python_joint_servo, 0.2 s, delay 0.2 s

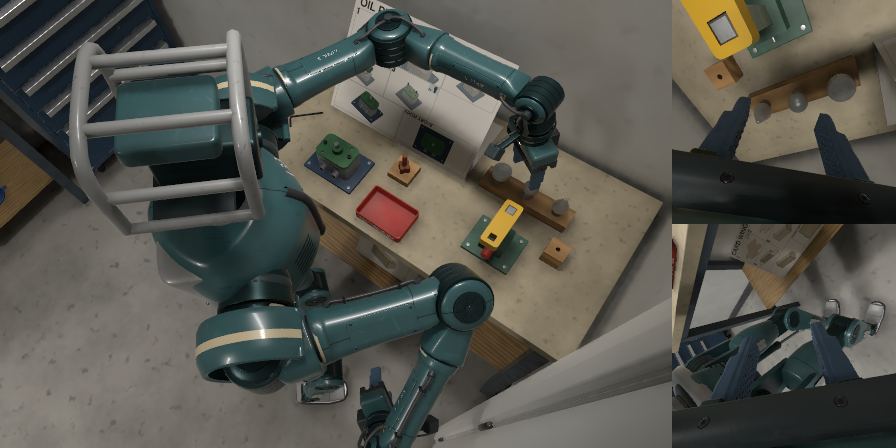R joints 90 -12 132 134 -79 -97 43, 223 -252 45, 9 65 -75, 23 -75 -62, 50. L joints 93 22 -87 71 -91 86 -124, 581 94 205, 13 -8 -99, -12 99 -10, 62. Torso joints 494. Base. Camera 212 -381 1100, -3 43 -90, 99 -13 -9
right.servo_j([1.579, -0.207, 2.306, 2.332, -1.383, -1.686, 0.750])
right.gripper.move(0.050)
left.servo_j([1.627, 0.380, -1.526, 1.236, -1.584, 1.504, -2.161])
left.gripper.move(0.062)
torso.move(0.494)
base.move(0.000, 0.000, 0.000)

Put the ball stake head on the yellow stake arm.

left.servo_j([1.563, 0.497, -1.582, 1.408, -1.776, 1.292, -2.318])
